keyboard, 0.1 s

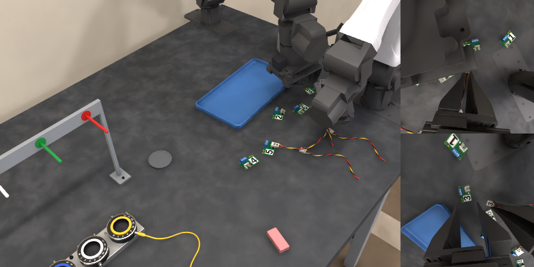R 242 609 816, 15 99 6, 46 -1 -89, 38. L 260 616 760, -3 87 50, 100 0 5, 9. Camera 652, -3 69 72, 100 5 0

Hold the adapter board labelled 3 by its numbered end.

R> f9 w1 L> x9
